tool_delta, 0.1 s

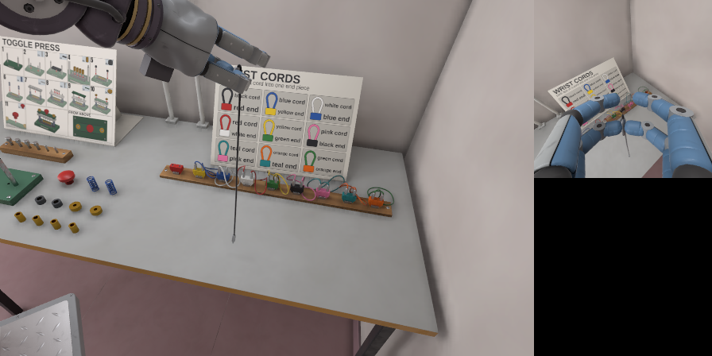R -28 167 418, 59 52 62, 68 10 -73, 17, tips 19 -11 141, 18 22 144, -18 9 131, -18 -9 131. Camera 622, 2 67 74, 100 -3 0

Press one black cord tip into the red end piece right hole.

R486483482505500498501t500500500i500500500m500470474r500530474
